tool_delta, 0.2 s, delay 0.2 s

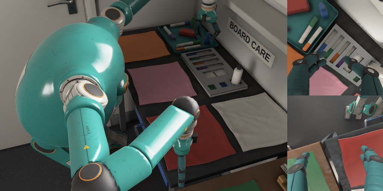R 100 752 505, -1 100 0, -6 0 100, 126, tips 0 -75 146, 12 74 147, -12 74 147. L 282 688 1140, 8 100 6, 81 -3 -58, 43, tips 0 30 145, 12 -30 147, -12 -30 147. Base. Camera 1622, -1 68 73, 100 1 0

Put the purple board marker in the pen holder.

R500500500500500500500 L529428508504494474495t500497499i500503500m500502500 B500500500
